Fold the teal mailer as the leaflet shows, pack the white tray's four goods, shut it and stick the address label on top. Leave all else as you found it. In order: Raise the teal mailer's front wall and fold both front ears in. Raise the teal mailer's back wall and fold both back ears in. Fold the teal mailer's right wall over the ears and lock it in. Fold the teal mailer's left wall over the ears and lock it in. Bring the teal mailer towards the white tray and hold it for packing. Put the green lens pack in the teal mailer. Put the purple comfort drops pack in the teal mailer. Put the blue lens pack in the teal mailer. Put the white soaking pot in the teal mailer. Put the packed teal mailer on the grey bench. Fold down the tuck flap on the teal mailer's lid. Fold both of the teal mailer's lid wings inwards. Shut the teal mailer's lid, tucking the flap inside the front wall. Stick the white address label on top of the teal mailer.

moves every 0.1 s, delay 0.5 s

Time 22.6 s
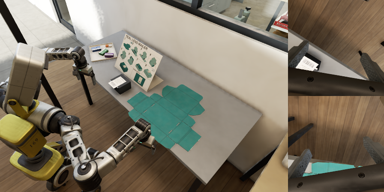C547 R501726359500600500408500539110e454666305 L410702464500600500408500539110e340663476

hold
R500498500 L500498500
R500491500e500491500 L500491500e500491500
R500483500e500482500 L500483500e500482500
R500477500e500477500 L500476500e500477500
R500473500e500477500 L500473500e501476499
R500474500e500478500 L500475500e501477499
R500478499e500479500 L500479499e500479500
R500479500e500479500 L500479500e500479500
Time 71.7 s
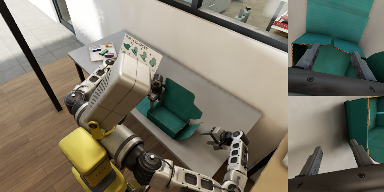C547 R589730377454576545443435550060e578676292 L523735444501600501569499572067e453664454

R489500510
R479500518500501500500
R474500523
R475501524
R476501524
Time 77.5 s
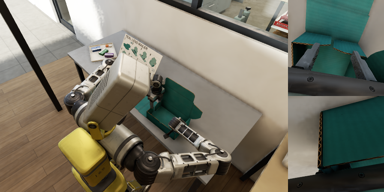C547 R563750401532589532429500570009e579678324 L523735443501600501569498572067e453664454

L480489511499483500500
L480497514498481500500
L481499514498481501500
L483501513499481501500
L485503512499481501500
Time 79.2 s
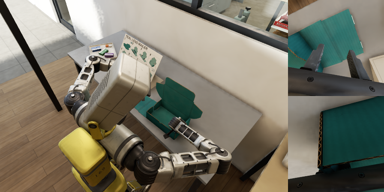C547 R563750401532589532428500570009e579677324 L500732458503600496483505598050e429662460

L498511510499481500500e498502500
L498511510499482500500
L498509508499486500500
L498506505499491500500
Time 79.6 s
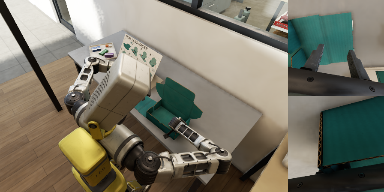C547 R563750401532589532428500570009e579677324 L498737462504600495456507589050e427665460

L500503503500496500500
hold
L501501501500500500500
hold
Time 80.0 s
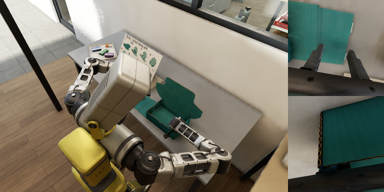C547 R563750401532589532428500570009e579677324 L497741466505600494433508574050e426666460

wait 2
L501501501
L501502501
hold
L501501501
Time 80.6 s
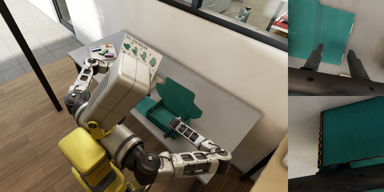C547 R563750401532589532428500570009e579677324 L497742466506600494429508570050e425667460

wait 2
L499510499500499500500
L496519498
L496523499
L499519500
L502514500
L502509500
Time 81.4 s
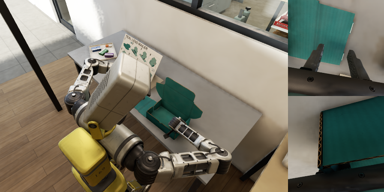C547 R563750401532589532428500570009e579677324 L497742467506600494429508570050e425667460

L502506500
L502504500
L503504498
L504503497
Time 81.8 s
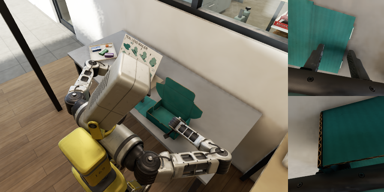C547 R563750401532589532428500570009e579677324 L495750466506600495429508569050e425671459

L506503495499500500500
L507503494
L505500496497500498500
L504496497496500495500
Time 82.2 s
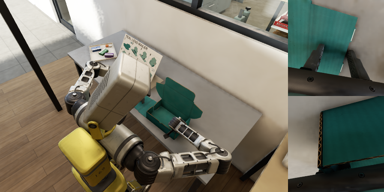C547 R563750401532589532428500570009e579677324 L496752466506600495428508569051e426672459

L504491497494500493500
L505487496492500492500
L506484495489500490500e487495501
L507480493487501488500e483497500
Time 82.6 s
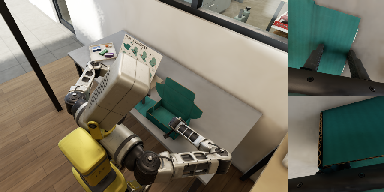C547 R563750401532589532428500570009e579677324 L497752465504600496428506569052e428672459

L509479492487501487500
L509480491487500487500
L510482490487500487500
L510485491488501489500
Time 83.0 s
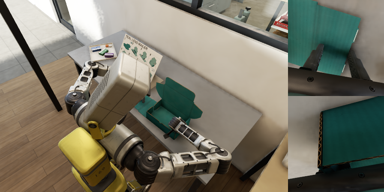C547 R563750401532589532428500570009e579677324 L497749465512599489429516568052e423672459

L503491498494501495500
L495499506500500500500
L490512510503500503500
L489525511504500505500
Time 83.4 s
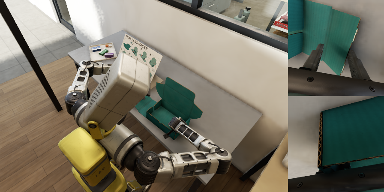C547 R563750401532589532428500570009e579677324 L498740464528592474433539564052e416671459

L493531508
L498528503
L505516496497500497500
L511502491495500494500e502503500
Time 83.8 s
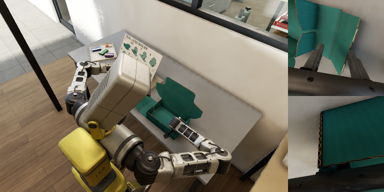C547 R563750401532589532428500570009e579677324 L499736463535587466437549561050e413672458

L514490488494500494500
L517482485493500493500
L516484485492500493500
L514491487493500494500
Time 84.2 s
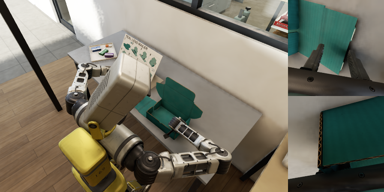C547 R563750401532589532428500570009e579677324 L495747466532590469435544562050e414676458

L511496490494500495500
L509497492496500496500
L507493494
L507486494499500499500
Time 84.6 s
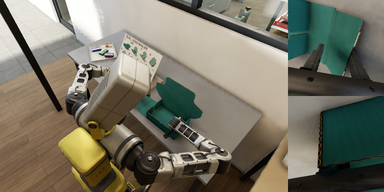C547 R563750401532589532428500570009e579677324 L500744462539584463440554558051e414677458

L509479493
L511475491
L516473486
L521473481e512487503
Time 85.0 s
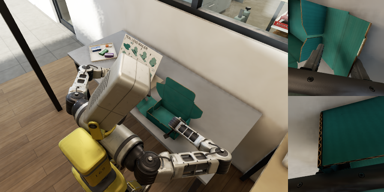C547 R563750401532589532428500570009e579677324 L505741457546577456444563553051e415679457

L526477476e519487503
L529482473
L531490470
L528496474500500500509
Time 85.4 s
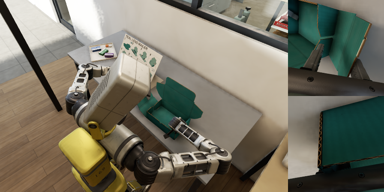C547 R563750401532589532428500570009e579677324 L508733454546577455445564553051e415676458

L504500498
L476501526499500499500
L461501541498500498500
L459500542e464500498
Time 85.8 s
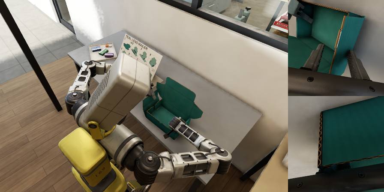C547 R563750401532589532428500570009e579677324 L518723444546577456445564553051e422671459

L460500541e471495498
L461502540499500500500
L464513538
L468524534499500500500
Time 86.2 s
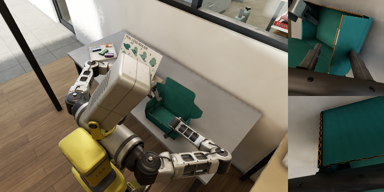C547 R563750401532589532428500570009e579677324 L520721443547576455445564553060e423671459

L476531526
L484530517
L493519508500500500500
L498507503
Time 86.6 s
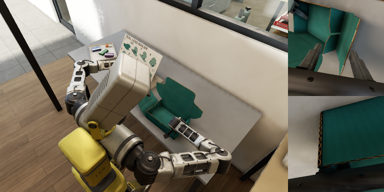C547 R563750401532589532428500570009e579677324 L502721460548575454446566552060e410671458

L501501501
hold
L504501499
L515504488
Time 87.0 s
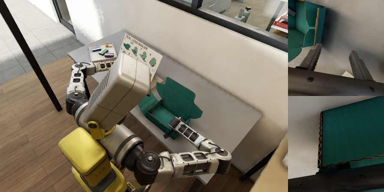C547 R563750401532589532428500570009e579677324 L491732471548574453446567551060e407675457

L526506476e511501502
L531503470e512500502
L531499471e513500502
L531497471e515500502
L531497471e518500502
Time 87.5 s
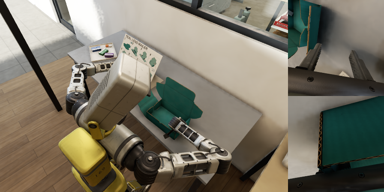C547 R563750401532589532428500570009e579677324 L490734471548574454446567551060e407676456

L531497471e520500502
L531497471e520500501
L527499474e519502500
L523501478500500501500e519499500
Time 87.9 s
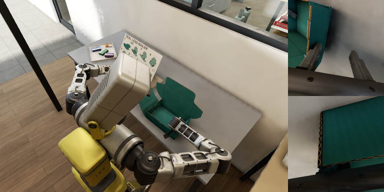C547 R563750401532589532428500570009e579677324 L502734460548574454446567552060e412676457

L520503482504500504500
L516505485508500508497
L510508491511500511500
L504510497512500513496
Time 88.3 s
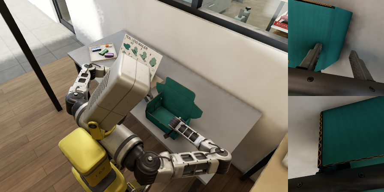C547 R563750401532589532428500570009e579677324 L516733447548574454446567551059e420676458

L502511499513501513500
L502512499513501513493
L501513500514500512500
L501514499515499510493
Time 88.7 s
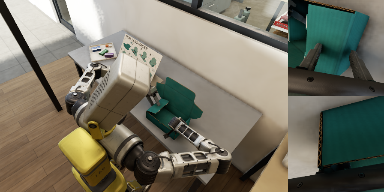C547 R563750401532589532428500570009e579677324 L524733440544580458442561555056e429674459

L500514500517499508500
L500516499517499506490e522489493
L500517500517499503495
L501518499516499498497
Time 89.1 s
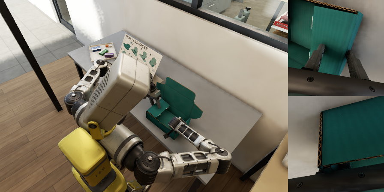C547 R563750401532589532428501570009e579677324 L524736439527593475433537565047e440668458

L500519500515499493500
L501518500513499489500
L501516499512500487500
L500514499511500487489
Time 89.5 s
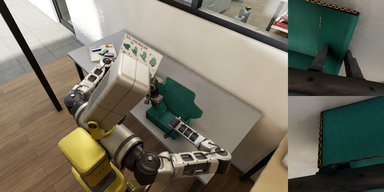C547 R563750401532589532428501570009e579677324 L523740440514599500429510569034e449662455

L498509500507500492500
L497507500502500498490
L495505502500500501490e498498501
L494502503500500502490
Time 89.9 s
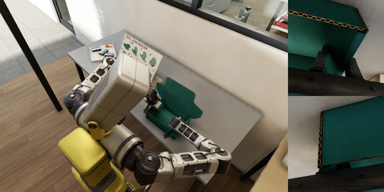C547 R563750401532589532428501570009e579677324 L523745441521595524428499569033e453661454

L494502503500500502490
L496502503501500502490
L498503502501500503490
L499503502501500503490
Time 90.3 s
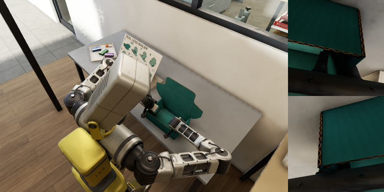C547 R563750401532589532428501570009e579677324 L523747441534588534428501569027e450663455

L499503501501501502491
L499503501501501502492
L500503501501500502493
L500503500500500501494
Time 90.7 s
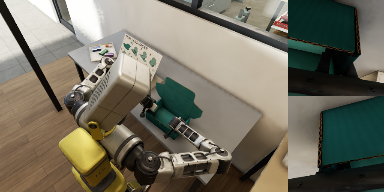C547 R563750401532589533428500569009e579677324 L522746442535588533428503569020e449662455

L501503499500501501495
L502503499500501501495
L502501499
L503498498498501501527
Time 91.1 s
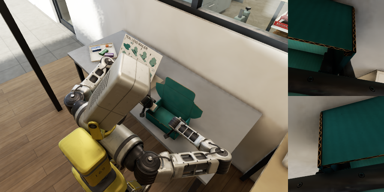C547 R563750401532589532428500569009e579677324 L521746442533588534428501569012e449662455

L506494494493501506500
L508493493490500510510
L506502497493500507500
L502512500498500502500
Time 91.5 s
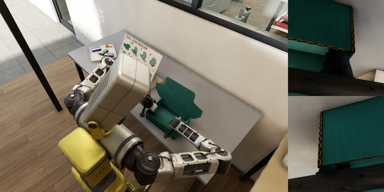C547 R563750401532589532428500569009e579677324 L521746442532588535427499569009e449662455

L500515500505500495496e502507500
L499512500509500491490e501507500
L498507500506500493490
L498503500502500497490
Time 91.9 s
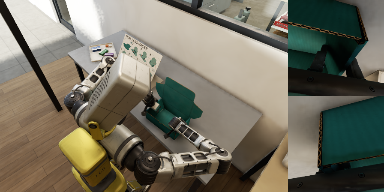C547 R563750401532589532428500569009e579677324 L523744440526593527428500569035e452660454

L498499501500501499490
L498497502500501500490
L498497501500500500492
L500499500500500500494
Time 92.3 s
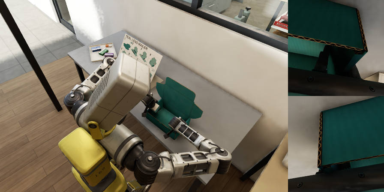C547 R563750401532589532428501569009e579677324 L523748441530590532428499569026e452662454

L501500499500501500495
L501499499500501500495
hold
hold
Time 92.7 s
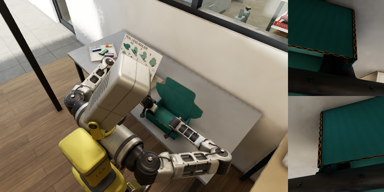C547 R563750401531589533428500569009e579677324 L521747442533588534428500569013e450662455

L502506499
L502512499
L501515498
L501518498500500500510
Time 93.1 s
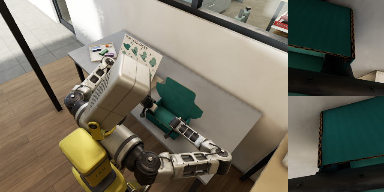C547 R563750401531589533428500569009e579677324 L521747442532588534427499569009e450662455

L500519498499500500504
L501513502
L501516502501500499500
L501521502
